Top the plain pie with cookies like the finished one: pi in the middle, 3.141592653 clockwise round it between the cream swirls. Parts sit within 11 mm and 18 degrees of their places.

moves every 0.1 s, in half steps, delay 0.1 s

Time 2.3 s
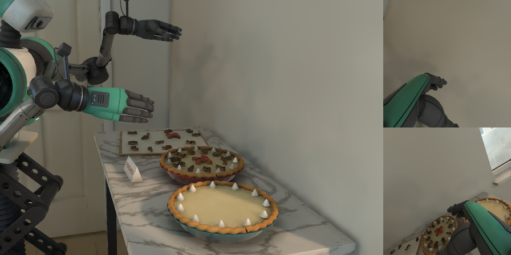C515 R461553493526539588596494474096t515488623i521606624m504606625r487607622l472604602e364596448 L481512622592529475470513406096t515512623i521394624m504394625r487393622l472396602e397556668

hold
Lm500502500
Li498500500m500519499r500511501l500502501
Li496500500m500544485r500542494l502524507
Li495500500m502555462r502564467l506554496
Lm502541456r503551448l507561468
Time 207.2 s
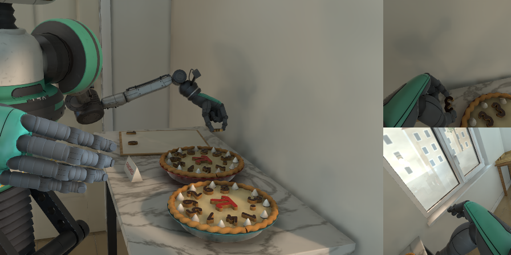C515 R467537361562539568575494435096t515488623i521606624m504606625r487607622l472604602e356576362 L526589579519586453407500462018t515476624i515430625m506456564r490458557l478459552e414573570

L526500404498568498500
L526500402500568500500
L524500401500570500500
L521500399502570500500e573464512
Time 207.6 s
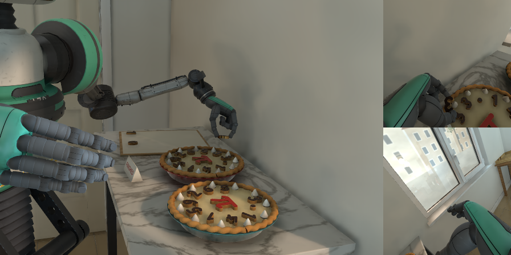C515 R467537361562539568575494434096t515488623i521606624m504606625r487607622l472604602e356576362 L530589560495586449400500509018t515476624i515430625m506456564r490458557l478459552e425569572

L517500396502570498500
L514500394504568497500
L512498394504568497500
L510498393503568495500
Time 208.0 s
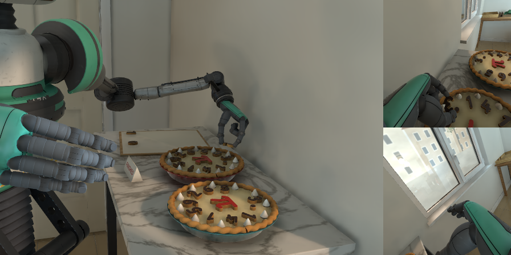C515 R467537361562539568575494434096t515488623i521606624m504606625r487607622l472604602e356576362 L532589539474588459416500554018t515476624i515430625m506456564r490458557l478459552e440562574

L508500393503568495500
L508502391503568493500
L508502391503568493500
L506502391503568491500
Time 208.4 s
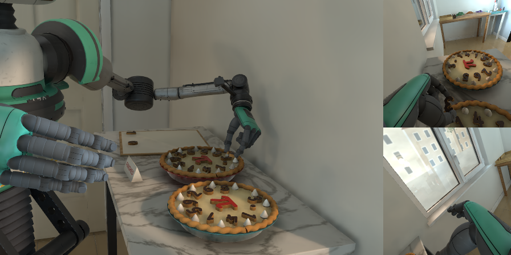C515 R467537361562539568575494434096t515488623i521606624m504606625r487607622l472604602e356576362 L533590519461590478450500587018t515476624i515430625m506456564r490458557l478459552e458559566

L506502391503568491500
L504506392500568490500
L504512396500566490500
L505524402498562488500
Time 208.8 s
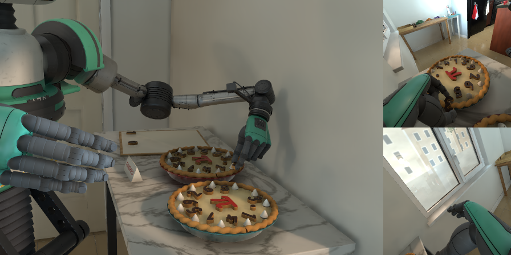C515 R467537361562539568575494434096t515488623i521606624m504606625r487607622l472604602e356576362 L534591498461592498496500600018t515476624i515430625m506456564r490458557l478459552e474561548

L506532418498554488500
L506534440498542488500
L504524465499526492500
L501512484
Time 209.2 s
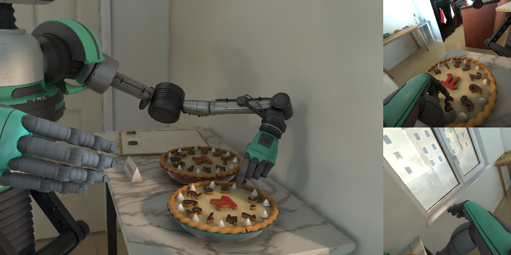C515 R467537361562539568575494434096t515488623i521606624m504606625r487607622l472604602e356576362 L535597484470595510530500595018t515476624i515430625m506456564r490458557l478459552e483559530

L499504496498502498500
hold
hold
hold
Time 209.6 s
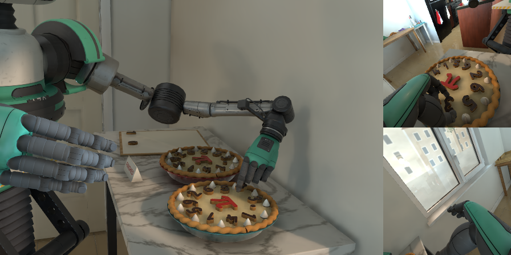C515 R467537361562539568575494435096t515488623i521606624m504606625r487607622l472604602e356576362 L535599483471595510532500595018t515476624i515430625m506456564r490458557l478459552e483559527

L500502502
L501506504500498500500
L501508504
L501508504
L500510502
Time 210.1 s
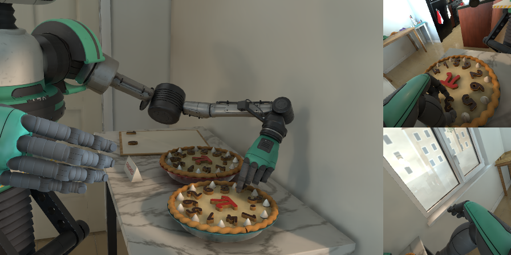C515 R467537361562539568575494435096t515488623i521606624m504606625r487607622l472604602e356576362 L536600483471595509532500595018t515476624i515430625m506456564r490458557l478459552e483559528

L498510500
L498510500
L500508500
L500508500
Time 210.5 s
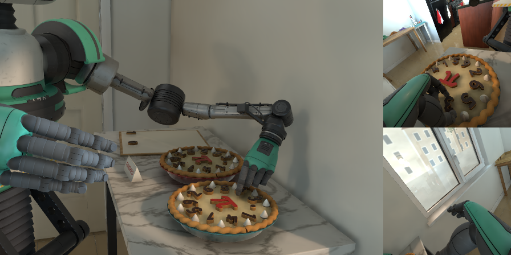C515 R467537361562539568575494435096t515488623i521606624m504606625r487607622l472604602e356576362 L535602483471595509532500595018t515476624i515430625m506456564r490458557l478459552e483560528

L500506500
hold
L500504500
L500504500t502492499r500499500
